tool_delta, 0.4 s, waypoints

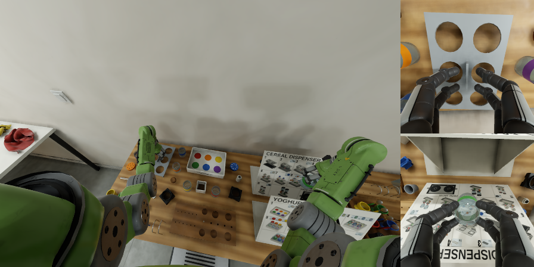R 535 625 238, 0 100 0, -99 0 11, 30, tips 19 -22 146, 18 24 147, -18 24 147, -18 -24 147. L -293 816 474, 0 100 0, -97 0 23, 29, tips 18 23 147, 18 -22 146, -18 -23 146, -18 22 146. Base. Camera 876, 0 77 64, 100 0 0

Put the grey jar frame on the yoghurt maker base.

R500500500500500500485t500510497i500482494m500482494r500519494 L500501518500500500501t500500499i500500500m500500500r500500500 B500500500
